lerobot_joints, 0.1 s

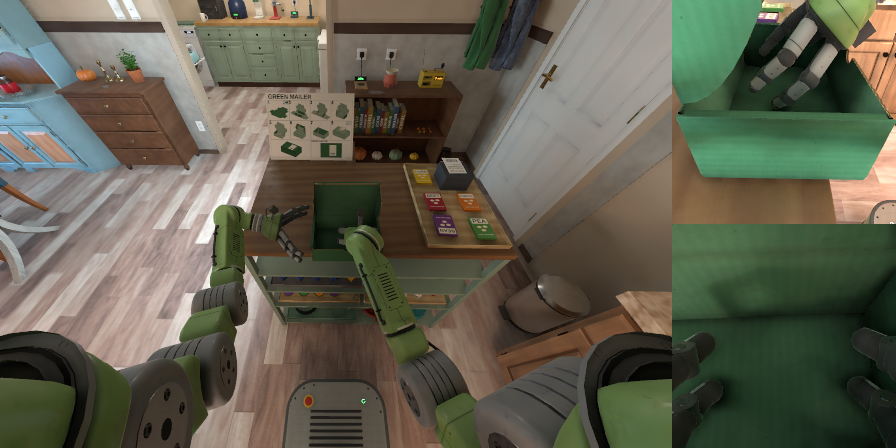R joints -20 -26 69 62 6 -77 134, 599 -71 929, 68 -1 -74, -1 -100 0, 88, tips 18 -52 147, 18 52 147, -18 53 147, -18 -52 146. L joints 16 25 19 47 121 -133 45, 581 101 965, 0 -95 -30, -100 0 0, 126, tips 19 101 127, 18 -100 130, -18 -101 129, -18 101 129. Torso joints 734. Base. Head 0 50. Camera 107 3 1577, 64 0 -77, 0 -100 0
{"right_j1.pos": -20.0, "right_j2.pos": -25.9, "right_j3.pos": 68.5, "right_j4.pos": 62.3, "right_j5.pos": 6.2, "right_j6.pos": -76.7, "right_j7.pos": 133.7, "right_grip.pos": 70, "right_thumb_x.pos": 18.4, "right_thumb_y.pos": -51.9, "right_thumb_z.pos": 146.7, "right_index_x.pos": 18.4, "right_index_y.pos": 52.1, "right_index_z.pos": 146.6, "right_middle_x.pos": -18.4, "right_middle_y.pos": 52.8, "right_middle_z.pos": 146.8, "right_ring_x.pos": -18.4, "right_ring_y.pos": -52.3, "right_ring_z.pos": 146.3, "left_j1.pos": 15.8, "left_j2.pos": 25.2, "left_j3.pos": 18.7, "left_j4.pos": 47.1, "left_j5.pos": 121.0, "left_j6.pos": -133.2, "left_j7.pos": 45.2, "left_grip.pos": 100, "left_thumb_x.pos": 18.6, "left_thumb_y.pos": 101.2, "left_thumb_z.pos": 127.0, "left_index_x.pos": 18.4, "left_index_y.pos": -100.4, "left_index_z.pos": 129.9, "left_middle_x.pos": -18.4, "left_middle_y.pos": -101.2, "left_middle_z.pos": 129.3, "left_ring_x.pos": -18.4, "left_ring_y.pos": 101.1, "left_ring_z.pos": 129.4, "t1.pos": 734.2, "forward.pos": 0.0, "left.pos": 0.0, "turn_left.pos": 0.0, "pan.pos": 0.1, "tilt.pos": 50.1}

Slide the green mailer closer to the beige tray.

{"right_j1.pos": -19.5, "right_j2.pos": -25.6, "right_j3.pos": 67.5, "right_j4.pos": 61.6, "right_j5.pos": 6.4, "right_j6.pos": -75.6, "right_j7.pos": 133.0, "right_grip.pos": 72, "right_thumb_x.pos": 18.4, "right_thumb_y.pos": -51.9, "right_thumb_z.pos": 146.8, "right_index_x.pos": 18.4, "right_index_y.pos": 54.8, "right_index_z.pos": 146.0, "right_middle_x.pos": -18.4, "right_middle_y.pos": 56.7, "right_middle_z.pos": 146.8, "right_ring_x.pos": -18.4, "right_ring_y.pos": -60.4, "right_ring_z.pos": 145.7, "left_j1.pos": 12.1, "left_j2.pos": 23.9, "left_j3.pos": 16.7, "left_j4.pos": 48.3, "left_j5.pos": 115.9, "left_j6.pos": -125.6, "left_j7.pos": 39.7, "left_grip.pos": 100, "left_thumb_x.pos": 18.5, "left_thumb_y.pos": 101.2, "left_thumb_z.pos": 126.6, "left_index_x.pos": 18.4, "left_index_y.pos": -102.2, "left_index_z.pos": 128.2, "left_middle_x.pos": -18.4, "left_middle_y.pos": -101.9, "left_middle_z.pos": 127.9, "left_ring_x.pos": -18.4, "left_ring_y.pos": 102.2, "left_ring_z.pos": 128.4, "t1.pos": 733.5, "forward.pos": 0.0, "left.pos": 0.0, "turn_left.pos": 0.0, "pan.pos": 0.2, "tilt.pos": 50.1}
